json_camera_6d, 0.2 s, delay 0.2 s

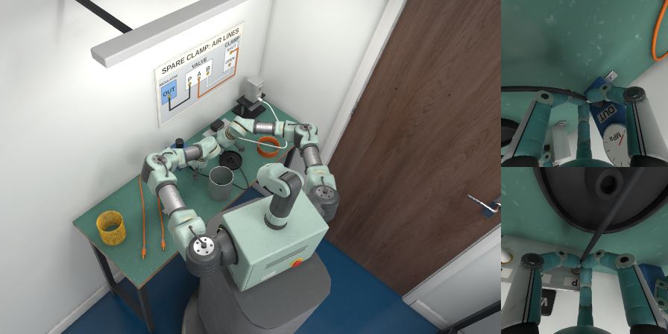R -166 -101 1780, -52 30 80, -73 32 -60, 3, tips 0 -16 132, 7 -1 132, -3 5 129. L -275 1 1687, -46 33 83, -81 23 -54, 4, tips 0 12 131, 2 -5 133, -9 -7 132. Base. Camera 2188, 14 -61 -78
{"right": {"position": [-0.166, -0.101, 1.780], "rotation": [0.434, 0.899, -0.054, -0.734, 0.318, -0.600], "gripper": 0.003, "thumb": [0.000, -0.016, 0.132], "index": [0.007, -0.001, 0.132], "middle": [-0.003, 0.005, 0.129]}, "left": {"position": [-0.275, 0.001, 1.687], "rotation": [0.369, 0.916, -0.155, -0.807, 0.233, -0.543], "gripper": 0.004, "thumb": [0.000, 0.012, 0.131], "index": [0.002, -0.005, 0.133], "middle": [-0.009, -0.007, 0.132]}, "base": [0.000, 0.000, 0.000]}

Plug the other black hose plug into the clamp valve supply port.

{"right": {"position": [-0.180, -0.112, 1.780], "rotation": [0.440, 0.898, -0.032, -0.722, 0.332, -0.608], "gripper": 0.000, "thumb": [0.000, -0.005, 0.127], "index": [-0.009, -0.005, 0.123], "middle": [0.001, -0.001, 0.124]}, "left": {"position": [-0.289, -0.013, 1.689], "rotation": [0.363, 0.922, -0.137, -0.807, 0.237, -0.540], "gripper": 0.000, "thumb": [0.000, 0.006, 0.127], "index": [-0.010, 0.006, 0.123], "middle": [0.000, 0.000, 0.124]}, "base": [0.000, 0.000, 0.000]}
